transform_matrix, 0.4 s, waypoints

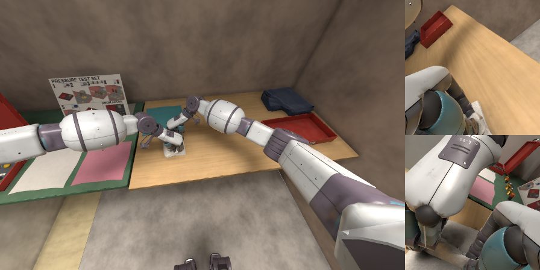R 697 90 42, -9 8 -99, 0 100 8, 0, tips 21 44 154, 25 65 155, 9 56 79. L 607 95 40, 9 8 -99, -1 100 8, 0, tips 21 -56 152, 23 -78 154, 9 -55 79. Base. Camera 154 -9 698, 64 -7 -77, -12 -99 0
right matrix: -0.996 0.005 -0.091 0.697 -0.003 0.997 0.082 0.090 0.091 0.081 -0.993 0.042; gripper: 0.000; thumb: 0.021 0.044 0.154; index: 0.025 0.065 0.155; middle: 0.009 0.056 0.079
left matrix: -0.996 -0.014 0.087 0.607 -0.007 0.997 0.078 0.095 -0.088 0.077 -0.993 0.040; gripper: 0.000; thumb: 0.021 -0.056 0.152; index: 0.023 -0.078 0.154; middle: 0.009 -0.055 0.079
base: 0.000 0.000 0.000

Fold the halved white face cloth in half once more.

right matrix: -0.996 0.001 -0.092 0.697 -0.005 0.998 0.069 0.088 0.091 0.069 -0.993 0.039; thumb: 0.025 0.078 0.140; index: 0.031 0.032 0.139
left matrix: -0.996 -0.014 0.087 0.607 -0.007 0.997 0.073 0.092 -0.087 0.072 -0.994 0.036; thumb: 0.025 -0.081 0.140; index: 0.028 -0.050 0.143
